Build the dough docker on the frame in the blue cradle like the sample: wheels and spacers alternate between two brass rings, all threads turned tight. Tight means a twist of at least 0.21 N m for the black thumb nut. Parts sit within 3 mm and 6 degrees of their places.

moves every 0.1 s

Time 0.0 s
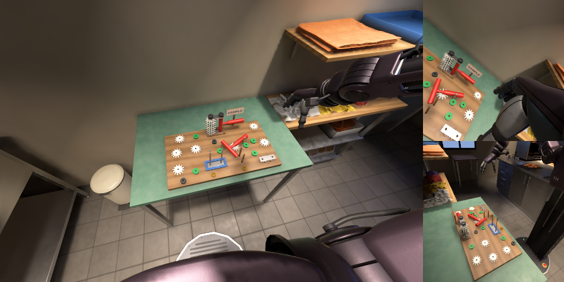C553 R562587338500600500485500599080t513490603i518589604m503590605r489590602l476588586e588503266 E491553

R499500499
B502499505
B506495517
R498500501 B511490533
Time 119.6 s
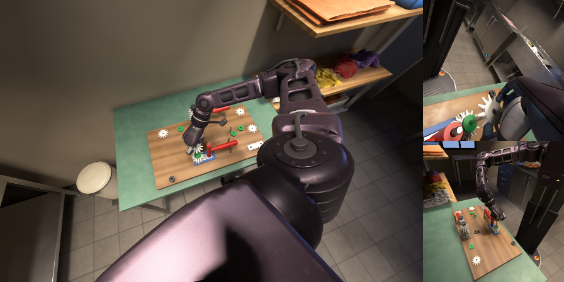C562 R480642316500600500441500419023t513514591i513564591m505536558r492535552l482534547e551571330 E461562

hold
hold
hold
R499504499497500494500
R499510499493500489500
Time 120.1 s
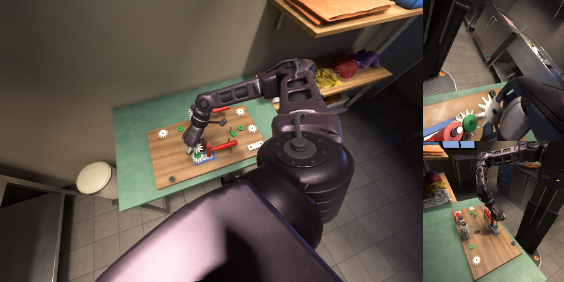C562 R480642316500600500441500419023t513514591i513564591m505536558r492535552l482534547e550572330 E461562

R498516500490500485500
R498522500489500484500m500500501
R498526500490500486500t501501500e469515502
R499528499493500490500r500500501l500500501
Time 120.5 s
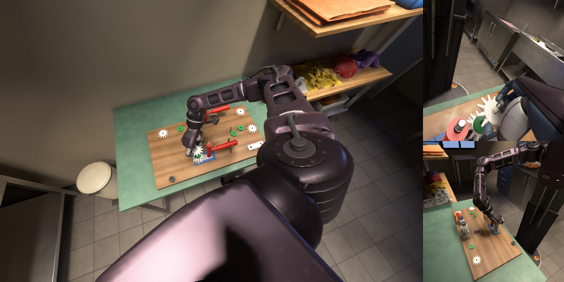C562 R481651315521596484441500419023t513514591i513564591m505536558r492535552l482534547e539577331 E461562

R500527500496500494500
R500524499
R500514499m500500501
R500506499
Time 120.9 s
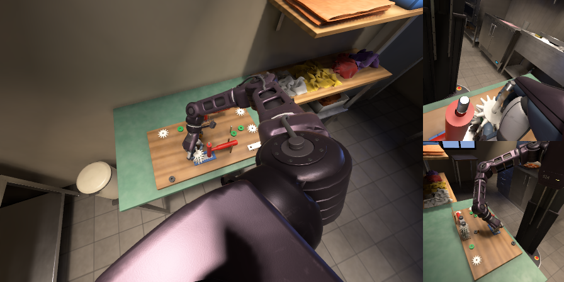C562 R481659315526595480441500419023t513514591i513564591m505536559r492535553l482534547e534582330 E461562

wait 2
R500500499
Ri500499500r500500501
Rt500498500i500502500m500500501l500500501
Rt499496501i499505501m500500503r500500502
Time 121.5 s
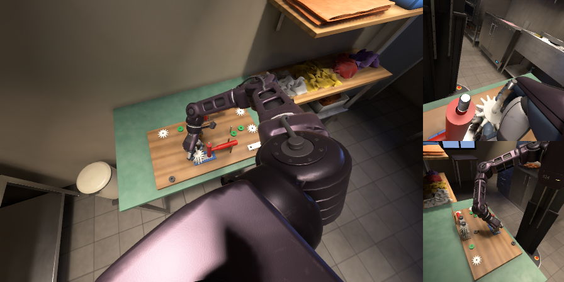C562 R481660316526595481441500419024t513514591i513564591m505536560r492534553l482534548e534582330 E461562

Rt498495501i499506501l500500501
Rt499496501l500500501
Rt501498500r500499501
R499499499
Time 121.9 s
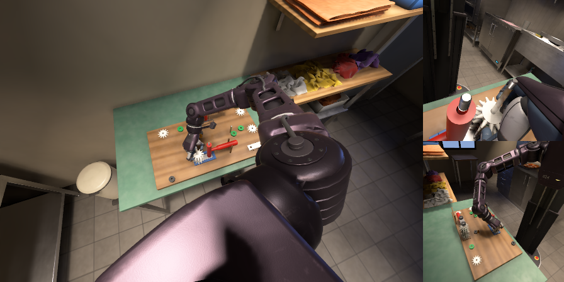C562 R481660315526595481441500419032t512509592i513570592m505536562r492534555l482534549e534583330 E461562

R499497499
R500494499l500499501
R500490499
R500484499
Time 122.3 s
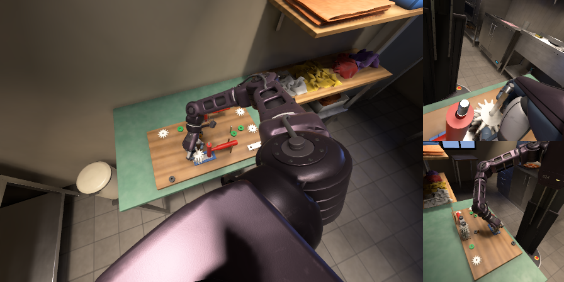C562 R481657315526595481441500419032t513509592i513570592m505536562r492533555l482533550e534582331 E461562

R500477499
R501467500500501500500
R504455503500504500500
R512455509500512500500e531472502
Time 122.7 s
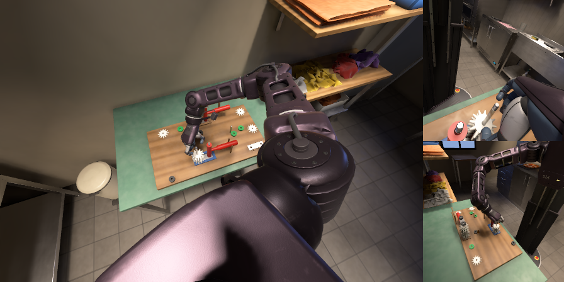C562 R482643316525595481438500421032t513509592i513570592m505536562r492533555l482533550e540575332 E461562

R524465518499523499500
R533479526499531499500
R538494529499535500500
R539505531500537500500
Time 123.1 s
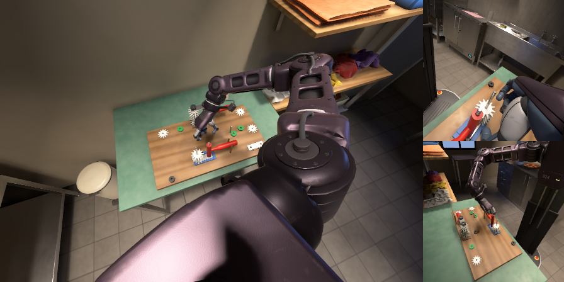C562 R494636326515594471412500453032t513509592i513570592m505536562r492533555l482533550e557566328 E461562

R540512530500537500500
R539515531500537500500
R539517530500536500500
R538519530500536500500
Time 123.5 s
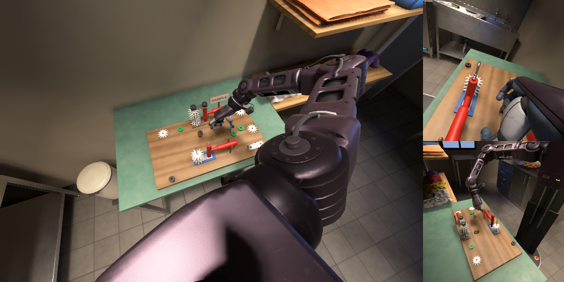C562 R509642338500594467400500501032t513509592i513570592m505536562r492533555l482533550e571563321 E461562

R537521529500536500500
R533520526500532500500
R527517520500525500500
R520514515500519500500
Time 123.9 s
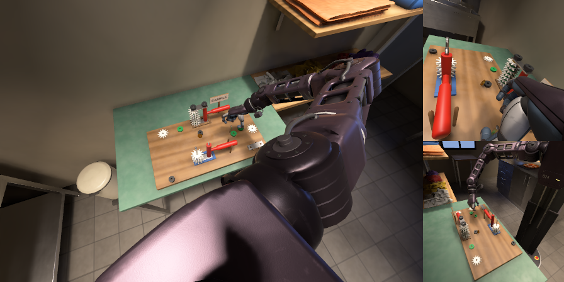C562 R521650348486594469408500540032t513509592i513570592m505536562r492533555l482533550e575562317 E461562

R517513514501517499500
R516513513501517499500
R515513512500515500500
R515513511500514500500
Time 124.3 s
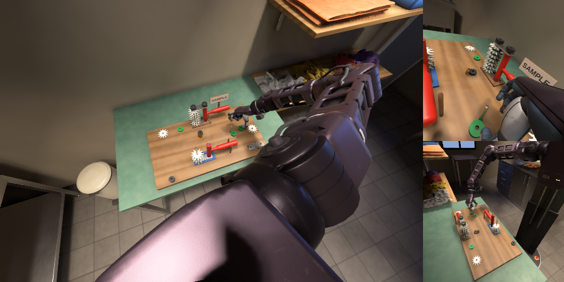C562 R527655354480594473419500559032t513509592i513570592m505536562r492533555l482533550e576564315 E461562

R515513510500514500500
R515514510500515500500
R516519512500517500500
R518525514500518500500
